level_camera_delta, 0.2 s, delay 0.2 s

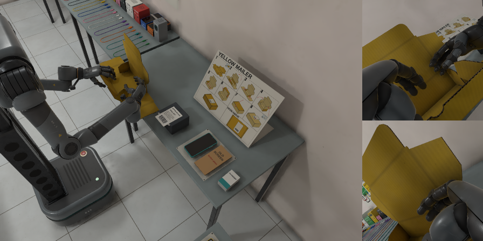R -255 1030 1055, -57 19 80, 78 -16 60, 46, tips 17 16 124, 26 78 125, 6 78 125, -15 78 121. L -388 1055 1091, 63 77 13, -75 64 -15, 68, tips 17 -5 124, 27 -89 125, 6 -89 125, -16 -89 121. Base. Camera 1125, 1 79 61, 100 -1 0

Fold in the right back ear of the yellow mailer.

R500513499498500505508t500496500i500503500m500503500r500506501 L531490522496499514501t500500500i500500500m500500500r500500500 B500500500
